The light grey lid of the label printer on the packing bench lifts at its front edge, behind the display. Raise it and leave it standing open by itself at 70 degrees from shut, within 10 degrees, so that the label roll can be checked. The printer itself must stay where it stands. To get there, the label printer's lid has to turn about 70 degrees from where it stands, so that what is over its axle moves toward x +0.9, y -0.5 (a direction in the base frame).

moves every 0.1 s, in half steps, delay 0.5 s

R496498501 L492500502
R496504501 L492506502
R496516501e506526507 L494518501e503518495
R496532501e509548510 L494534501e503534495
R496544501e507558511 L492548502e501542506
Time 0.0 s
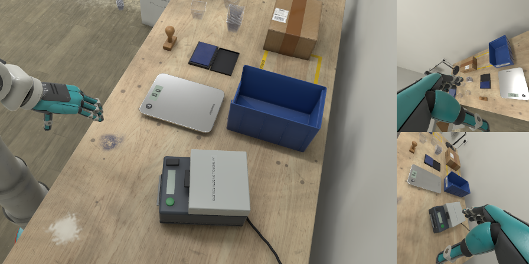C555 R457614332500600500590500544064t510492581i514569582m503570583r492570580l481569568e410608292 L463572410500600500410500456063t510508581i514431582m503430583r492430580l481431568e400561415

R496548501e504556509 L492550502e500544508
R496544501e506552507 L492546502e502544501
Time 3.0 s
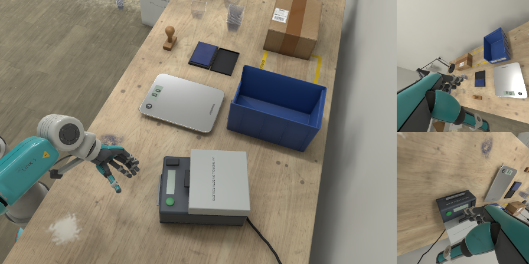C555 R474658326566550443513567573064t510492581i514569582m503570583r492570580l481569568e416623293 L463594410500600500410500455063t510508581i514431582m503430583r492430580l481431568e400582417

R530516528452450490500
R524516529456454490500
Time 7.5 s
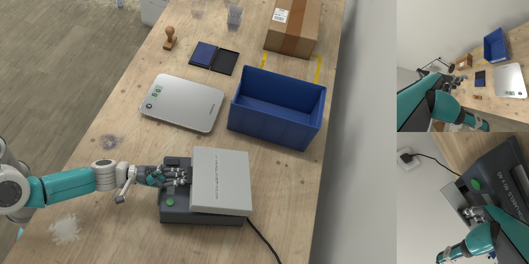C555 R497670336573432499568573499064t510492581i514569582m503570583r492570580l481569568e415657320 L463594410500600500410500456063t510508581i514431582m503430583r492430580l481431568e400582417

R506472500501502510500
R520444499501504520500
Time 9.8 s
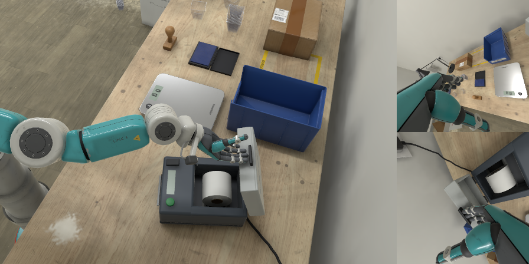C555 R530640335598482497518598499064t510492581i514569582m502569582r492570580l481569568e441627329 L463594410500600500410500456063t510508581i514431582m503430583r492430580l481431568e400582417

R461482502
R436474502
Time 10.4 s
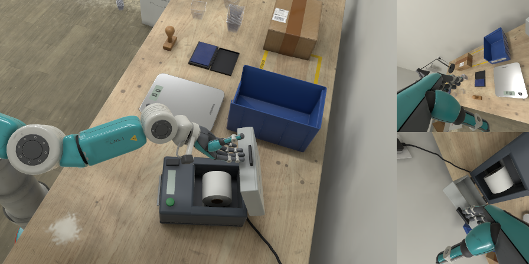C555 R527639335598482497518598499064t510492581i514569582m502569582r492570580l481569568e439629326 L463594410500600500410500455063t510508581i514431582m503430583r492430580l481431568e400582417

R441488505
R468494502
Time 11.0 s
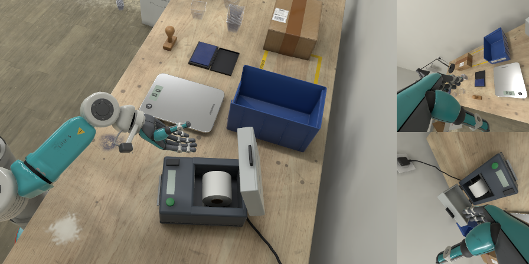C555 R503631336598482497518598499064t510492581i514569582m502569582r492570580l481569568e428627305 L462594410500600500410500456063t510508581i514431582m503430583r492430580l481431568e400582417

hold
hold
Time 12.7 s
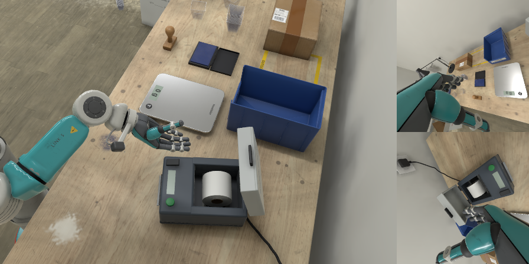C555 R501631336598482497518598499064t510492581i514569582m502569582r492570580l481569568e427626303 L463594410500600500410500455063t510508581i514431582m503430583r492430580l481431568e400582417

done
